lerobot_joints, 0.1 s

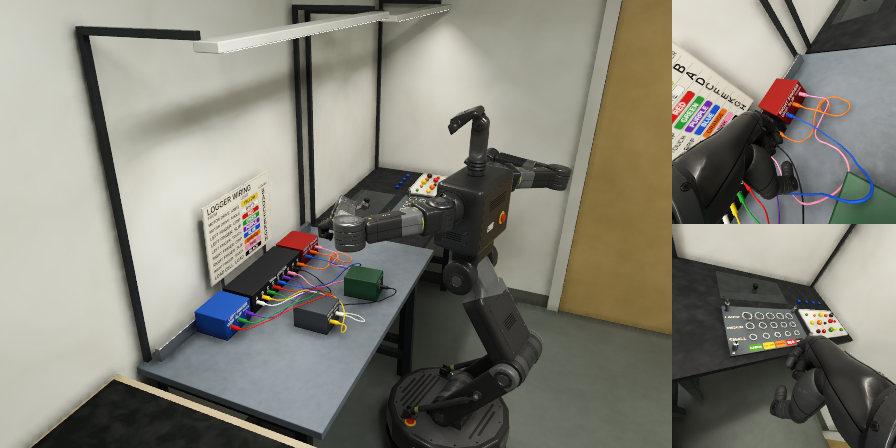R joints 105 125 -102 124 71 -58 36, 263 -532 1019, 8 15 -99, 87 -49 0, 17, tips 17 24 106, 17 69 108, 6 43 74, -10 40 66, -22 39 60. L joints 93 67 -100 121 60 -55 47, 441 238 1000, -1 0 -100, -95 30 1, 17, tips 17 -25 106, 17 -69 107, 6 -43 74, -10 -40 66, -21 -39 60. Torso joints 353. Base. Camera -695 1676 1947, 56 -71 -43, -79 -61 -1
{"right_j1.pos": 104.9, "right_j2.pos": 124.7, "right_j3.pos": -102.1, "right_j4.pos": 124.5, "right_j5.pos": 70.8, "right_j6.pos": -58.3, "right_j7.pos": 36.3, "right_grip.pos": 18, "right_thumb_x.pos": 16.8, "right_thumb_y.pos": 24.4, "right_thumb_z.pos": 106.0, "right_index_x.pos": 16.9, "right_index_y.pos": 69.4, "right_index_z.pos": 108.0, "right_middle_x.pos": 6.4, "right_middle_y.pos": 43.3, "right_middle_z.pos": 74.2, "right_ring_x.pos": -9.7, "right_ring_y.pos": 40.1, "right_ring_z.pos": 66.2, "right_little_x.pos": -21.7, "right_little_y.pos": 39.0, "right_little_z.pos": 59.6, "left_j1.pos": 92.6, "left_j2.pos": 67.0, "left_j3.pos": -100.3, "left_j4.pos": 121.3, "left_j5.pos": 60.5, "left_j6.pos": -54.5, "left_j7.pos": 47.1, "left_grip.pos": 18, "left_thumb_x.pos": 16.9, "left_thumb_y.pos": -24.6, "left_thumb_z.pos": 106.2, "left_index_x.pos": 17.3, "left_index_y.pos": -69.3, "left_index_z.pos": 107.4, "left_middle_x.pos": 6.2, "left_middle_y.pos": -43.5, "left_middle_z.pos": 74.1, "left_ring_x.pos": -9.8, "left_ring_y.pos": -40.1, "left_ring_z.pos": 66.3, "left_little_x.pos": -21.2, "left_little_y.pos": -38.7, "left_little_z.pos": 59.9, "t1.pos": 353.0, "forward.pos": 0.0, "left.pos": 0.0, "turn_left.pos": 0.0}

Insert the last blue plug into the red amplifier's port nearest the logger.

{"right_j1.pos": 104.8, "right_j2.pos": 124.7, "right_j3.pos": -102.2, "right_j4.pos": 124.4, "right_j5.pos": 70.7, "right_j6.pos": -58.2, "right_j7.pos": 36.4, "right_grip.pos": 18, "right_thumb_x.pos": 16.7, "right_thumb_y.pos": 24.4, "right_thumb_z.pos": 106.0, "right_index_x.pos": 16.6, "right_index_y.pos": 69.3, "right_index_z.pos": 108.0, "right_middle_x.pos": 6.4, "right_middle_y.pos": 43.6, "right_middle_z.pos": 73.4, "right_ring_x.pos": -9.7, "right_ring_y.pos": 40.1, "right_ring_z.pos": 65.9, "right_little_x.pos": -21.5, "right_little_y.pos": 38.9, "right_little_z.pos": 59.5, "left_j1.pos": 94.5, "left_j2.pos": 67.9, "left_j3.pos": -102.3, "left_j4.pos": 121.7, "left_j5.pos": 62.4, "left_j6.pos": -52.6, "left_j7.pos": 43.3, "left_grip.pos": 17, "left_thumb_x.pos": 16.8, "left_thumb_y.pos": -24.3, "left_thumb_z.pos": 106.2, "left_index_x.pos": 17.3, "left_index_y.pos": -69.4, "left_index_z.pos": 107.4, "left_middle_x.pos": 6.2, "left_middle_y.pos": -43.7, "left_middle_z.pos": 73.6, "left_ring_x.pos": -9.8, "left_ring_y.pos": -40.1, "left_ring_z.pos": 66.0, "left_little_x.pos": -20.9, "left_little_y.pos": -39.2, "left_little_z.pos": 59.5, "t1.pos": 353.8, "forward.pos": 0.0, "left.pos": 0.0, "turn_left.pos": 0.0}
